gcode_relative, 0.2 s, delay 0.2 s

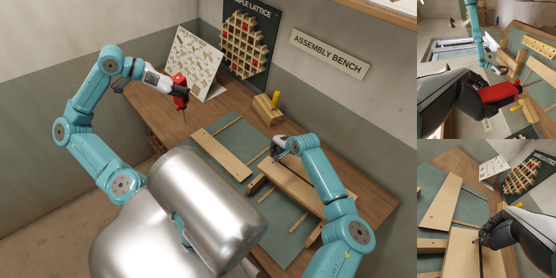R 582 67 164, 0 1 -100, 58 81 0, 0, tips 15 40 124, 24 53 125, 6 54 125. L 379 382 451, 79 5 -62, -7 100 0, 36, tips 16 -21 124, 24 -72 126, 6 -71 125. Base. Camera -25 -134 959, 47 44 -77, 69 -73 0

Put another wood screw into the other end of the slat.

T1 G91 G1 X0.1 Y0.0 Z-0.6
T2 G91 G1 X0.0 Y0.0 Z0.0 A0.0 B0.0 C0.0 S20.4
